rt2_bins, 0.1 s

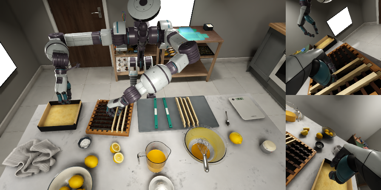R 649 -539 178, 0 -1 -100, 99 -14 0, 15, tips 21 40 153, 30 75 154, 6 76 155. L 691 -250 49, -1 -6 -100, 19 98 -6, 5, tips 21 -46 153, 30 -71 154, 6 -71 154. Base. Camera 1414 -140 913, -71 8 -70, 10 99 0

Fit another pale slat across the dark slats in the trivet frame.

0 128 128 128 128 128 128 224 128 128 128 128 128 128 128 128 128 128 128 128 128 128 128 245 128 131 129 128 126 129 128 126 129 128 128 128
